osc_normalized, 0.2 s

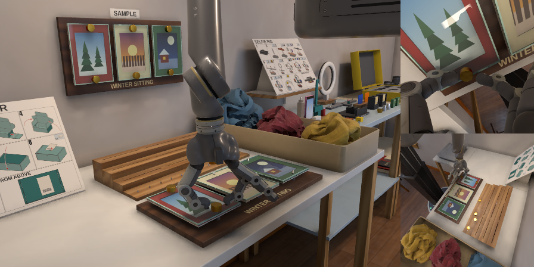R 349 48 51, -4 -4 -100, -74 -67 6, 30, tips 0 -28 158, 30 120 161, 0 26 160, -30 123 158. Camera 16 666 401, 50 -83 -25, -86 -51 -3

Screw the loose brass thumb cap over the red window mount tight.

[-0.011, -0.008, 0.043, -0.016, 0.023, 0.000, 0.60, 0.000, 0.000, 0.000, 0.000, -0.006, 0.008, 0.000, 0.000, 0.000, 0.000, 0.000, 0.000]
